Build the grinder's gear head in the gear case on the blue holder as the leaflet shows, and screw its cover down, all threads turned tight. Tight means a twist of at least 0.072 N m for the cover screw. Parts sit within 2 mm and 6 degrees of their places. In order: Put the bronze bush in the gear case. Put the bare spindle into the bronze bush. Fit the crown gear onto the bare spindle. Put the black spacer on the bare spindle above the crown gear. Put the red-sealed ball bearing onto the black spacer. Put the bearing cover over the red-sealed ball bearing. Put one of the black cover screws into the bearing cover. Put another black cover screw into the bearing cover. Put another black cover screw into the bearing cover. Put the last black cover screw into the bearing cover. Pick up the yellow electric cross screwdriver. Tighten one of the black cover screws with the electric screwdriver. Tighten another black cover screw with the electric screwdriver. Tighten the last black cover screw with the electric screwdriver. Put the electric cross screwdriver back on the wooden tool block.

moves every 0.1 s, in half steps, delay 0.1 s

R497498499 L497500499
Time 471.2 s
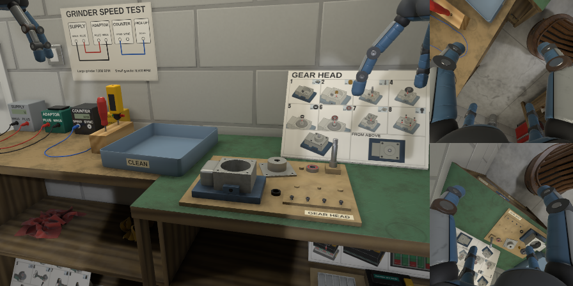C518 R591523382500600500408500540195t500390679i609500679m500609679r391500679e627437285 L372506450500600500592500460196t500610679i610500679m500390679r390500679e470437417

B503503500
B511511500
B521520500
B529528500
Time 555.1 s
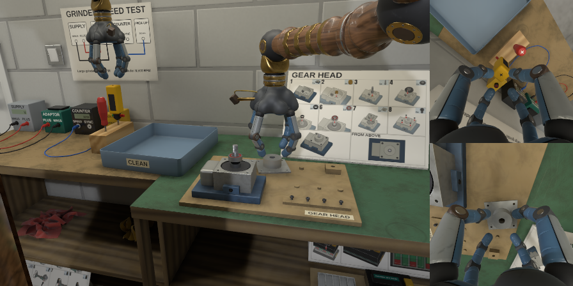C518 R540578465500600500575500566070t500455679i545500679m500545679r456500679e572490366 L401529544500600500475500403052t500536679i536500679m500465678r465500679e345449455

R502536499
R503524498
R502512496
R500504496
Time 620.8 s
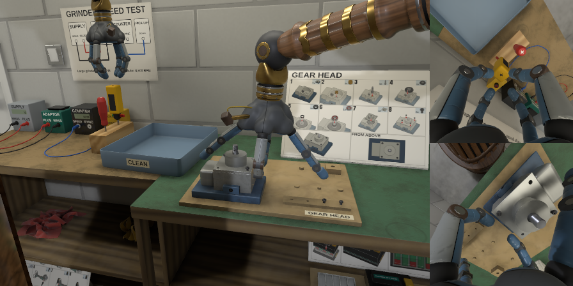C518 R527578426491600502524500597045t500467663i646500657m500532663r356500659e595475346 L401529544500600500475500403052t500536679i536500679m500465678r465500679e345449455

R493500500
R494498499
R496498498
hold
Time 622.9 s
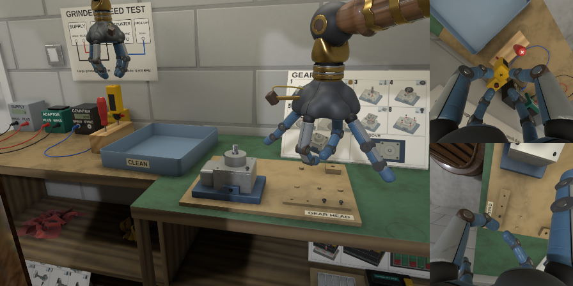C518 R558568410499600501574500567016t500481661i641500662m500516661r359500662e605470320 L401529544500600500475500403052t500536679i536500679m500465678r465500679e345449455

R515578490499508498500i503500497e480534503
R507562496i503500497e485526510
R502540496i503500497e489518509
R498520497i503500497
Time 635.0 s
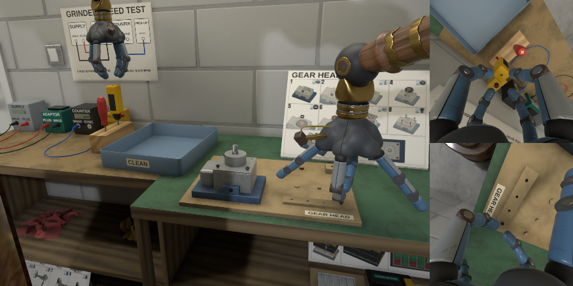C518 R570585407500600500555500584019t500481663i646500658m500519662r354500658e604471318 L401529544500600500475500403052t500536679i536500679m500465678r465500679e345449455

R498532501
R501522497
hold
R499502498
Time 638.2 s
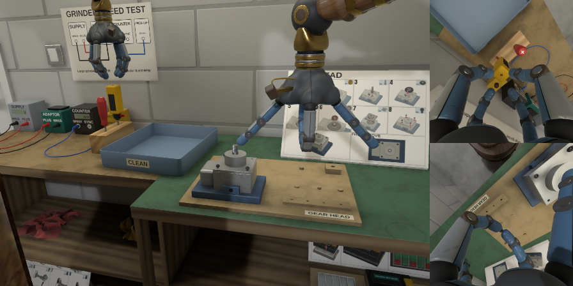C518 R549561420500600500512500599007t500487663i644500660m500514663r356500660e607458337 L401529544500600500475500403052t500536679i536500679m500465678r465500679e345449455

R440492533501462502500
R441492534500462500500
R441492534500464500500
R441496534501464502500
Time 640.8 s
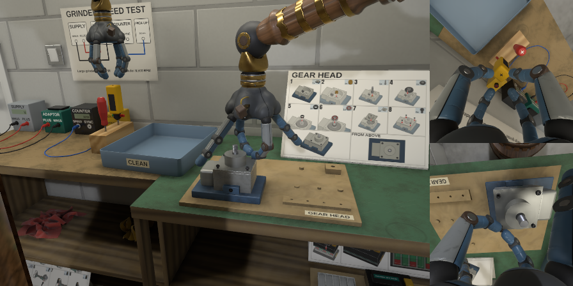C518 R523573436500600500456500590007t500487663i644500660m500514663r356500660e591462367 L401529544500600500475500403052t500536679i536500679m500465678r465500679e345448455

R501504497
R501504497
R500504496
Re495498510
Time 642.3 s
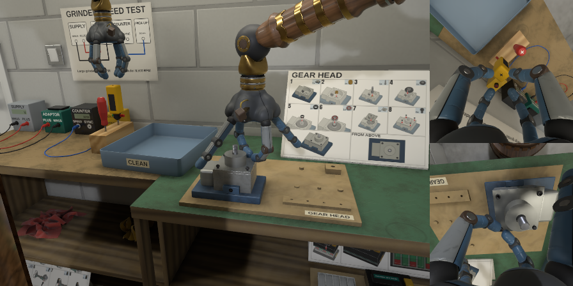C518 R522574436500600500456500590010t500486663i644500660m500515663r356500660e590463367 L401529544500600500475500403052t500536679i536500679m500465678r465500679e345448455

hold
Ri502500498r498500498
hold
R501490497i503500497r497500497 L502506496
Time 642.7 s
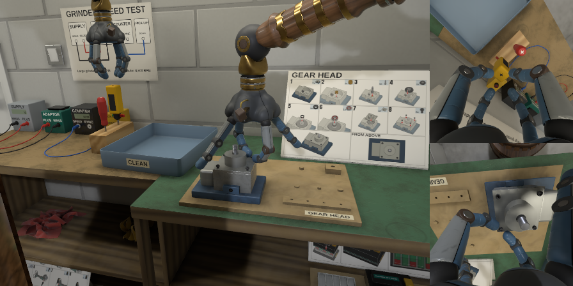C518 R522574436500600500456500590018t500481663i643500660m500519663r357500660e590463367 L401529544500600500475500403052t500536679i536500679m500465678r465500679e345448455

R502474496i504500497r496500497 L501524494
R510468494 L503542493500498500500
R523474488i503500497r497500497e515478493 L501556494
R546482479i501500499r499500499 L502564496
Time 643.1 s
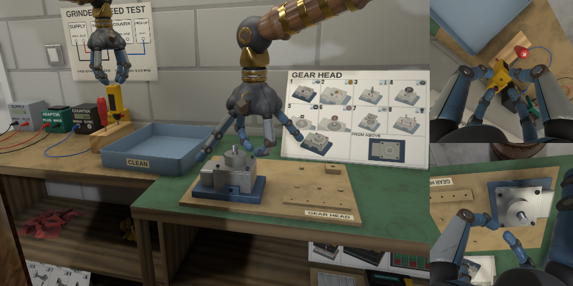C518 R524569436500600500456499590019t500481663i645500658m500519663r355500658e592461366 L401536543500600500476500403052t500536679i536500679m500465678r465500679e346452454

R571488470 L502568496
R588492464 L502558496e527528502
R594494458 L502544496e523518502
R597494456e536472440 L500526496t500495500i495500500m500504500r505500500e517510504
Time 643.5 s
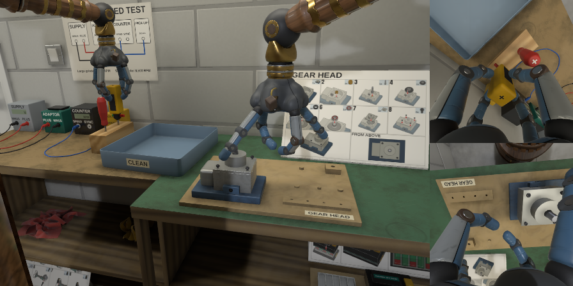C518 R540567429499600500455499590019t500481663i646500657m500519663r354500657e600456356 L401550543500600499476499403052t500536679i536500679m500465678r465500679e350459454

R598492457e533470439
R595492459e528472443 Lt500495500i495500500m500504500r505500500
R590494463 Lt500495500i494500500m500504500r505500500
R577494468499500498500 Lt500495500i495500500m500504500r505500500
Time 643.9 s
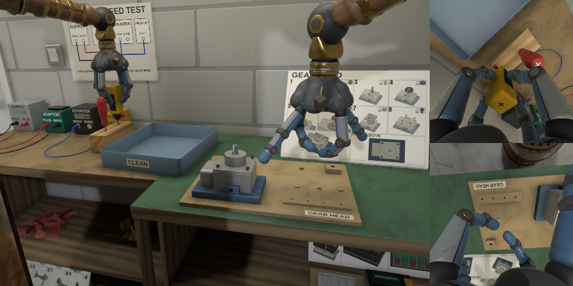C518 R561566421499600500455499589019t500481663i646500657m500519663r354500657e608449341 L401553543500600500476500403043t500531679i531500679m500468678r469500679e351460454

R555496475 Lt500495500i494500500m500504500r505500500
R533498484 Lt500496498i494500497m500505498r506500497
R512498493 Lt500489494i482500491m500516492r518500491
Lt500482489i472500483m500527484r528500483
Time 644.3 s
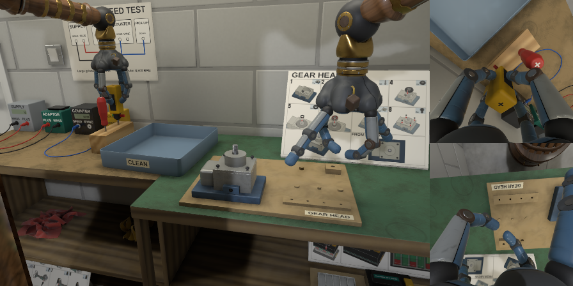C518 R572565416500600500455500589019t500481663i646500657m500519663r354500657e611446332 L401552543500600500476500403038t500528679i529500680m500470679r471500679e351460454

R499498498 Lt500480488i470500482m500529483r530500482
hold
Lt500481490
L501496497
L501486497
L501468497
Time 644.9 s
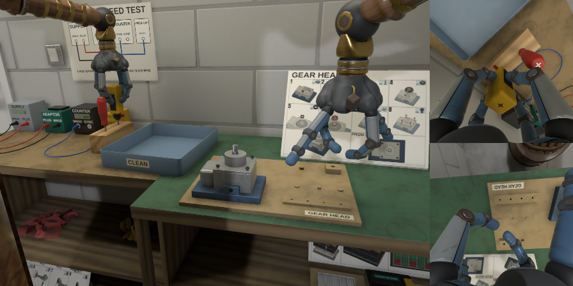C518 R572565416500600500455500589019t500481663i646500657m500519663r354500657e611446332 L401553543500600500476500403036t500527678i527500678m500471678r472500678e351460454

L501446497
L500426496
L500420496
L502428496e496462509
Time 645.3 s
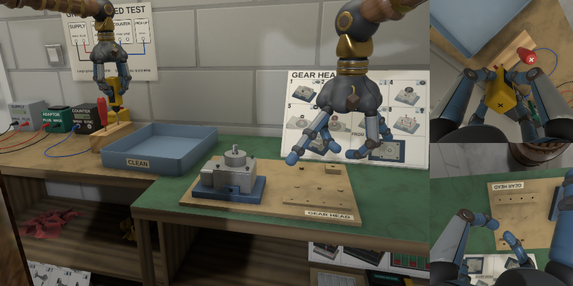C518 R572565417500600500455500589019t500481663i646500657m500519663r354500657e611446332 L401543543500600500476500403036t500527678i527500679m500471678r472500678e348456454

L512446485
L529468470
L547486451
L565490434e504510500
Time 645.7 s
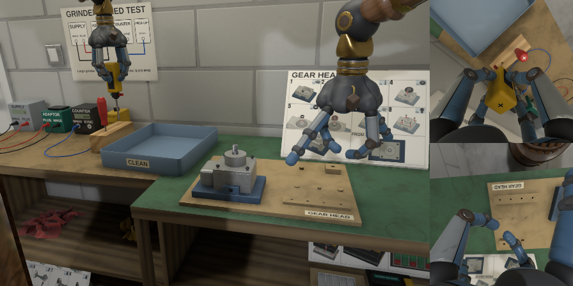C518 R572565417500600500455500589019t500481663i646500657m500519663r354500657e611446332 L404532540500600500476500403036t500527678i527500679m500471678r472500678e345451454

L576490422e504508500
L578490418e511510503
L578490418e518512506
L578492418e523512507
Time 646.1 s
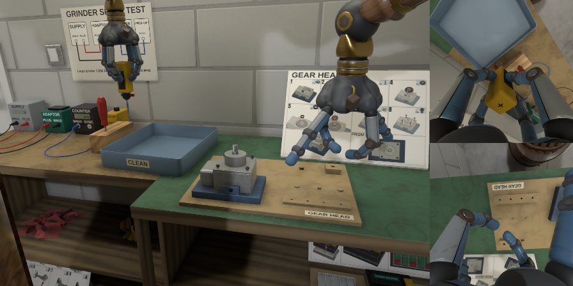C518 R572565416500600500455500589019t500481663i646500657m500519663r354500657e611446332 L420530525500600501476501403036t500527678i527500678m500472678r472500678e344453453

L579494420e527510509
L579492420
L578490418
L577490419e542512514
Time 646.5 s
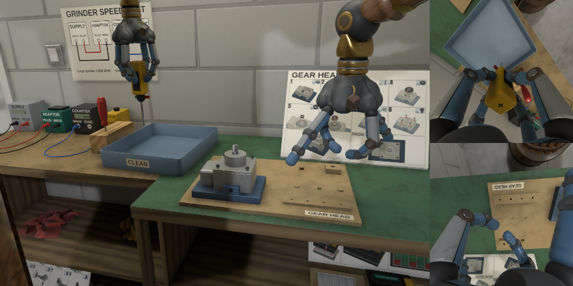C518 R572565417500600500455500589019t500481663i646500657m500519663r354500657e611446332 L438529508500600501476501403036t500527678i527500678m500472678r472500678e348455454

L578492421e546508516
L578492421e553510517
L577492419e557512516
L577490419e560510517
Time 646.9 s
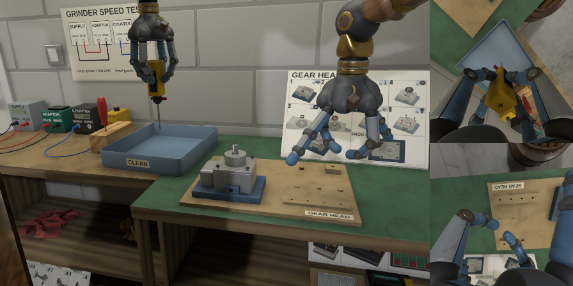C518 R572565416500600500455500589019t500481663i646500657m500519663r354500657e611446332 L455528490500600501476500403036t500527678i527500678m500472678r472500678e356458456

L578492418e566512515
L578492421e570512513
L577492419e574510513
L577490419e577510511
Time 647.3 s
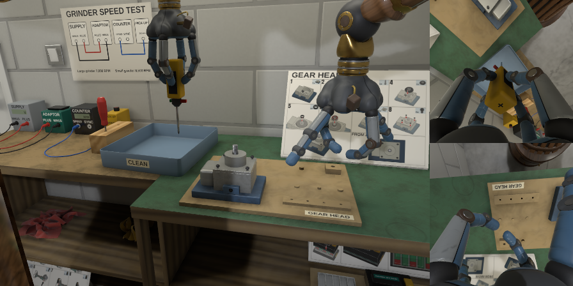C518 R572565416500600500455500589019t500481663i646500657m500519663r354500657e611446332 L473526473499600500476500403036t500527678i527500678m500472678r472500678e370460460

L576490422e581508508
L576490422e583508505
L573492421e585508501
L570492423e584506499
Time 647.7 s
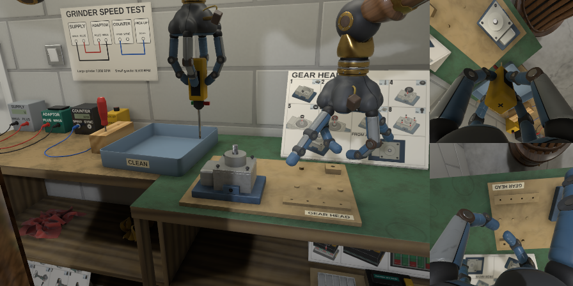C518 R572565416500600500455500589019t500481663i646500657m500519663r354500657e611446332 L491525456499600500476500403036t500527678i527500678m500472678r472500678e387462462

L558492435e573504497
L542492455e553504495
L524494473e533502496
Le513500499
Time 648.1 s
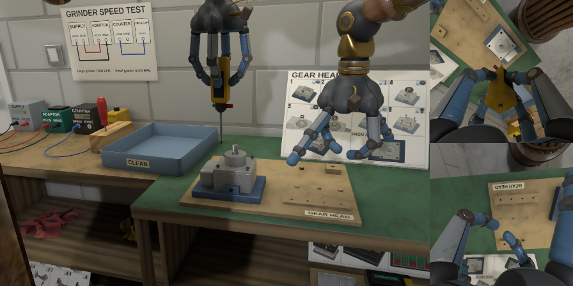C518 R572565416500600500455500589019t500481663i646500657m500519663r354500657e611446332 L505524442499600500476500403036t500527678i527500678m500472678r472500678e403463461

L498496497
hold
hold
hold
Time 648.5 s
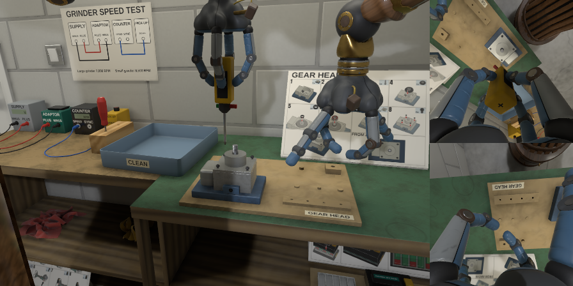C518 R572565416500600500455500589019t500481663i646500657m500519663r354500657e611446332 L506524441500600500476500403036t500527678i527500678m500472678r472500678e404463461

hold
hold
L493496500
hold
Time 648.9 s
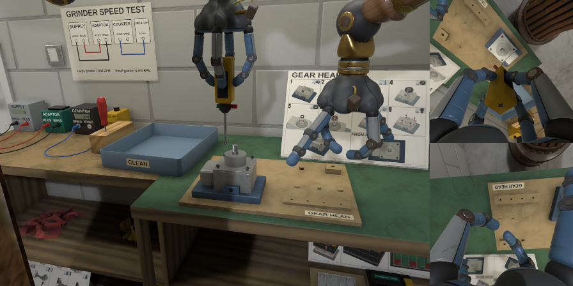C518 R572565416500600500455500589019t500481663i646500657m500519663r354500657e611446332 L506524441500600500476500403036t500527678i527500678m500472678r472500678e404463461

hold
L497498499
hold
hold
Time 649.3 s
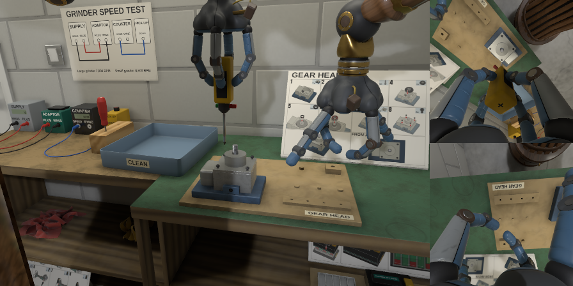C518 R572565416500600500455500589019t500481663i646500657m500519663r354500657e611446332 L505524441500600500476500403036t500527678i527500678m500472678r472500678e404463461

hold
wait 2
L496502498
L496508498
L496514498
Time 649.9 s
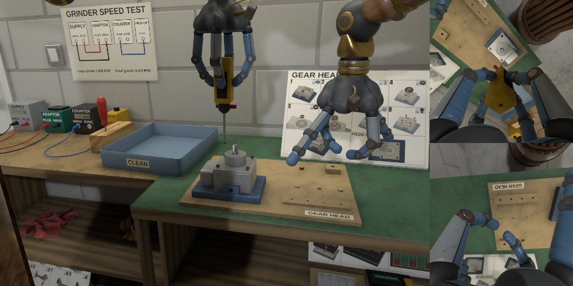C518 R572565416500600500455500589019t500481663i646500657m500519663r354500657e611446332 L505525441500600500476500403036t500527678i527500678m500472678r472500678e404464461

L496516498
L498514497
L498510497
L496506498
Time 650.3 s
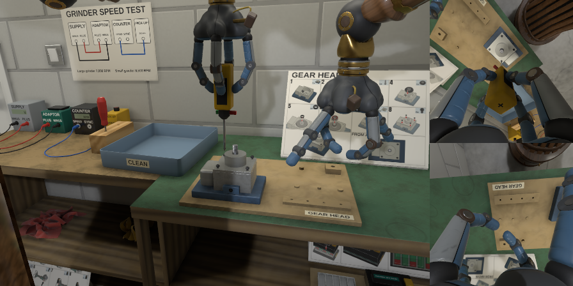C518 R572565416500600500455500589019t500481663i646500657m500519663r354500657e611446332 L505528441500600500476500403036t500527678i527500678m500472678r472500678e403466460

hold
L497500499
L497500499
L496502498
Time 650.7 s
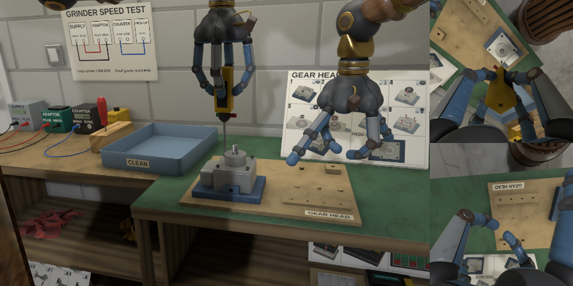C518 R572565416500600500455500589019t500481663i646500657m500519663r354500657e611446332 L505530441500600500476500403036t500527678i527500678m500472678r472500678e403467460

L496502498
L496502498
L497502499
L497504499
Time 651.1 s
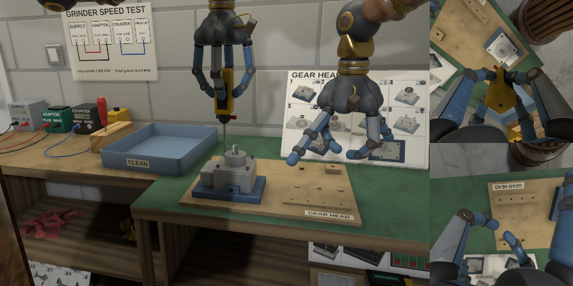C518 R572565416500600500455500589019t500481663i646500657m500519663r354500657e611446332 L505531441500600500476500403036t500527678i527500678m500472678r472500678e403467459

L497506499
hold
hold
hold
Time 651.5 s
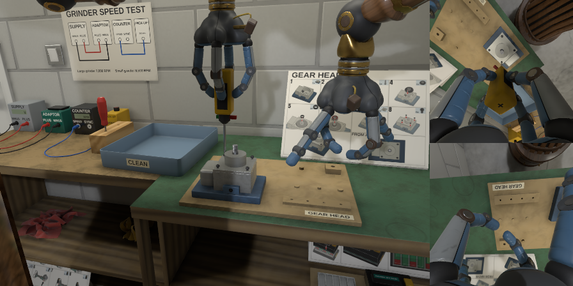C518 R572565416500600500455500589019t500481663i646500657m500519663r354500657e611446332 L506531441500600500476500403036t500527678i527500678m500472678r472500678e403467459

hold
hold
hold
L496502498
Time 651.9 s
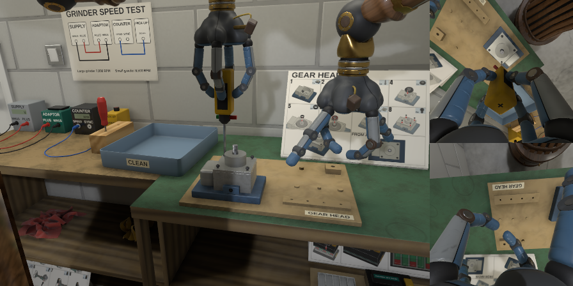C518 R572565416500600500455500589019t500481663i646500657m500519663r354500657e611446332 L506531441500600500476500403036t500527678i527500678m500472678r472500678e403467459

L496498498500498500500
L497496499500488500500e503498501
L497496499500478500500
L496494498502476499500
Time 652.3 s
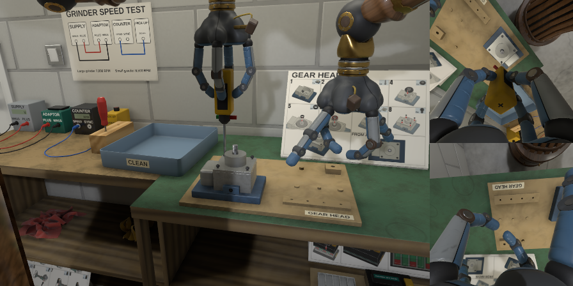C518 R572565416500600500455500589019t500481663i646500657m500519663r354500657e611446332 L506531441500600500480500402036t500527678i527500678m500472678r472500678e403467459

L496494498502478499500
L496494498500486500500
L497492499500492500500
L497488499
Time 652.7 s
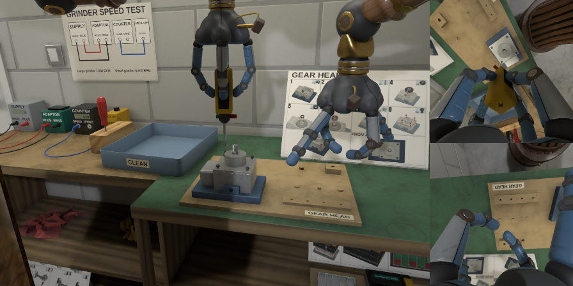C518 R572565416500600500455500589019t500481663i646500657m500519663r354500657e611446332 L505531441500600500496500400036t500527678i527500678m500472678r472500678e403469458

L497484499
L496482498500508500500
L496484498500514500500
L496484498500518500500e505480508
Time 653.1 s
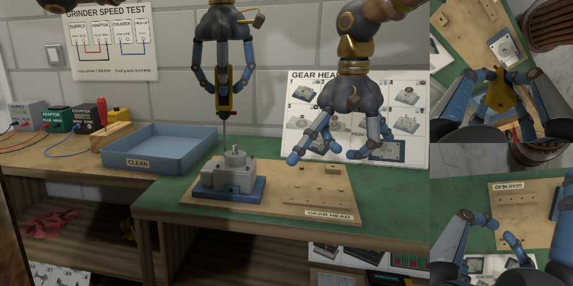C518 R572565416500600500455500589019t500481663i646500657m500519663r354500657e611446332 L505528441500600500495500400036t500527678i527500678m500472678r472500678e403468459

L497482499500522500500e504478510
L497482499500520500500e504482507
L496486498500516500500e503488505
Le504494502
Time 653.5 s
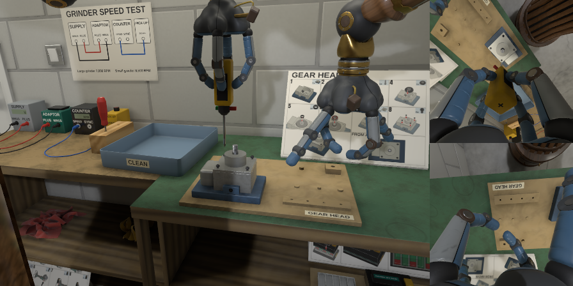C518 R572565416500600500455500589019t500481663i646500657m500519663r354500657e611446332 L505525441500600500480500402036t500527678i527500678m500472678r472500678e404464460

L497496499
hold
hold
hold
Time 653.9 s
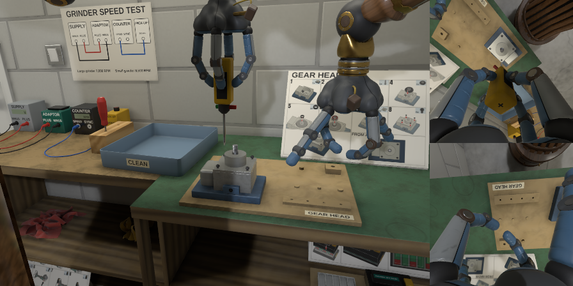C518 R572565416500600500455500589019t500481663i646500657m500519663r354500657e611446332 L505524441499600500477500403036t500527678i527500678m500472678r472500678e404464461

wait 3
L498502497
L500508496t500482491i470501483m499528484r529501483
L498514497
L496516498
L496514498
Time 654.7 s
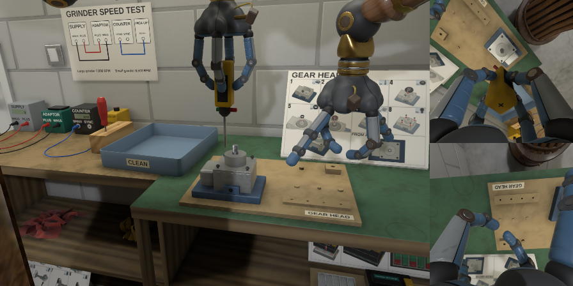C518 R572565416500600500455500589019t500481663i646500657m500519663r354500657e611446332 L506527440499600500477500403036t500527678i527500678m500472678r472500678e404465460

L496510498
L496506498
L497504499
L497502499
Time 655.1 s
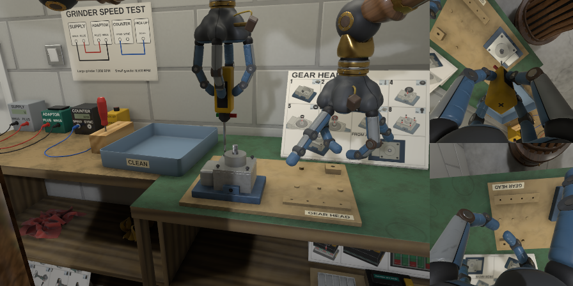C518 R572565416500600500455500589019t500481663i646500657m500519663r354500657e611446332 L506530440499600500477500403036t500527678i527500678m500472678r472500678e404467460

hold
L496500498
L496502498
L497502499
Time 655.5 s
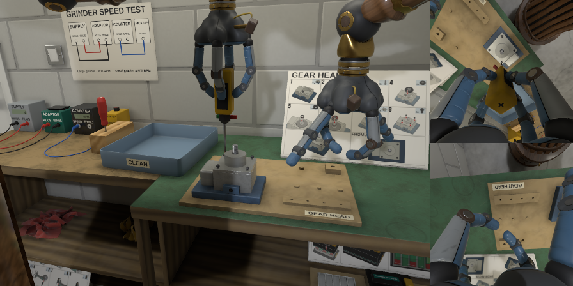C518 R572565416500600500455500589019t500481663i646500657m500519663r354500657e611446332 L506531440499600500477500403036t500527678i527500678m500472678r472500678e404467459

L497504499
L497506499
L497508499
hold
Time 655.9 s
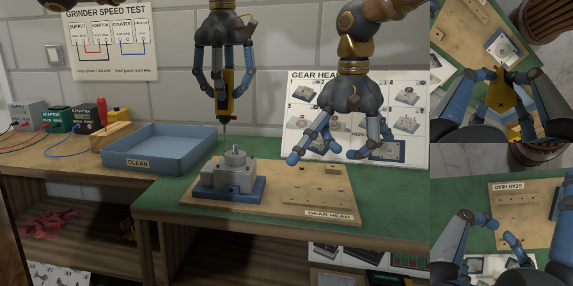C518 R572565416500600500455500589019t500481663i646500657m500519663r354500657e611446332 L506531440500600500477500403036t500527678i527500678m500472677r472500678e404467459

hold
hold
hold
hold
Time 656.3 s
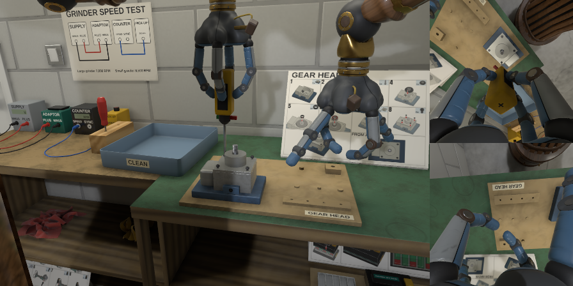C518 R572565416500600500455500589019t500481663i646500657m500519663r354500657e611446332 L506531440499600500477500403036t500527678i527500678m500472677r472500678e404468459

L496504498
L496500498
L497498499500490500500e500500500
L497498499500478500500e501504497
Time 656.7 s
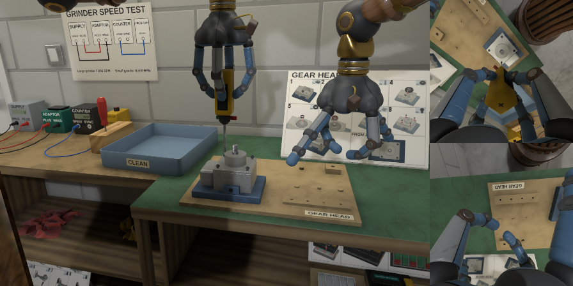C518 R572565416500600500455500589019t500481663i646500657m500519663r354500657e611446332 L506531440499600500477500403036t500527678i527500678m500472677r472500678e404468459

L497498499502474499500
L497496499502478499500
L496494498500486500500
L496494498500492500500
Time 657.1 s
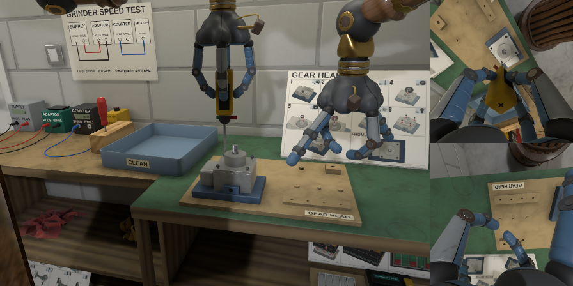C518 R572565416500600500455500589019t500481663i646500657m500519663r354500657e611446332 L506531440499600500494500400036t500527678i527500678m500472677r472500678e404469458

L497488499
L497482499
L496482498502506499500
L496484498499514498500e503484508
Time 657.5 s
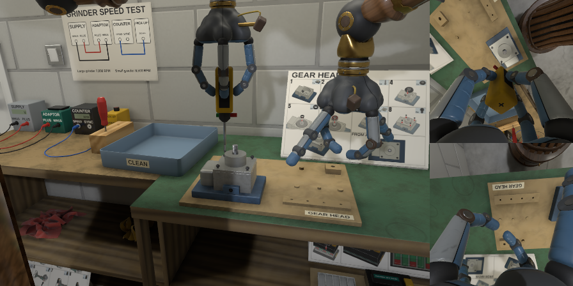C518 R572565416500600500455500589019t500481663i646500657m500519663r354500657e611446332 L506529440499600500497500400036t500527678i527500678m500472677r472500678e404469458

L497482499499520498500t499481490i470501483m500527485r529500483e504480510
L497480499500522500500e505480508
L496482498500520500500
L496486498500516500500
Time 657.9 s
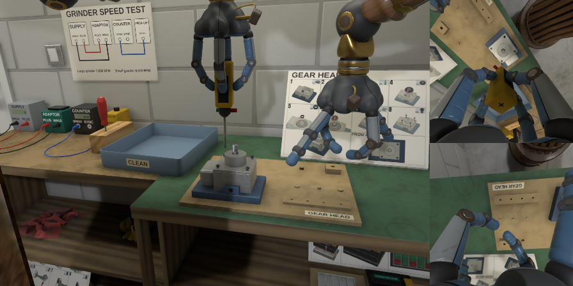C518 R572565416500600500455500589019t500481663i646500657m500519663r354500657e611446332 L506526440500600500484500401036t500527678i527500679m500472677r472500678e404465460

hold
hold
hold
hold
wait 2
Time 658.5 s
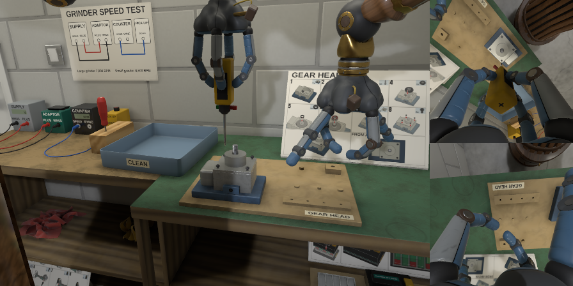C518 R572565416500600500455500589019t500481663i646500657m500519663r354500657e611446332 L506525440500600500477500403036t500527678i527500679m500472677r472500678e404464461

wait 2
L496502498
L496508498
L496514498
L496516498
L497514499
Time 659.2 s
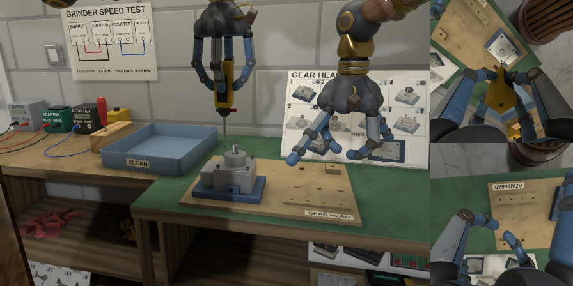C518 R572565416500600500455500589019t500481663i646500657m500519663r354500657e611446332 L506527440500600500477500403036t500527678i527500679m500472677r472500678e404465460

L497510499
L496506498
L496502498
L496500498
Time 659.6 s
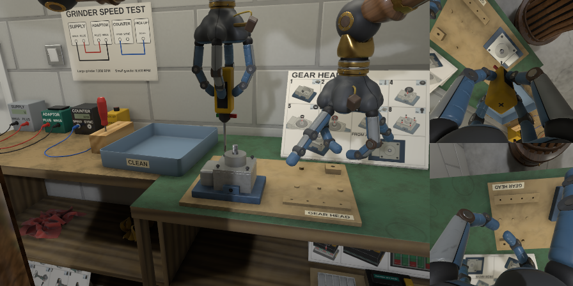C518 R572565416500600500455500589019t500481663i646500657m500519663r354500657e611446332 L506530440500600500477500403036t500527678i527500679m500472677r472500678e403467459

L497500499
L497500499
L497502499
L496502498
